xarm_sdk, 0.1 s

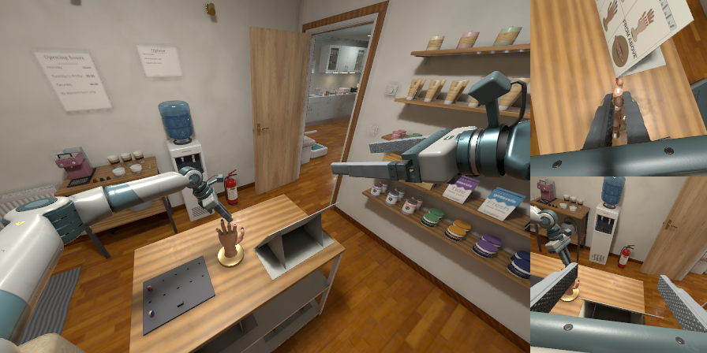R 526 -185 669, 76 50 -41, 59 -80 12, 128. L 714 200 277, 16 -41 -90, -90 -44 4, 16. Base. Camera 147 5 840, 85 5 -52, 6 -100 0
right.set_servo_cartesian([525.6, -184.7, 669.2, 163.9, -64.6, 51.1])
right.set_gripper_position(850)
left.set_servo_cartesian([714.4, 199.8, 277.2, 177.5, -26.0, -62.7])
left.set_gripper_position(103)
base.move(0.0, 0.0, 0.0)

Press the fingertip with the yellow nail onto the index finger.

right.set_servo_cartesian([524.5, -184.3, 669.8, 163.7, -64.7, 51.3])
left.set_servo_cartesian([714.1, 199.9, 277.5, 177.6, -26.0, -62.8])
left.set_gripper_position(0)
base.move(-0.1, 0.0, 0.0)
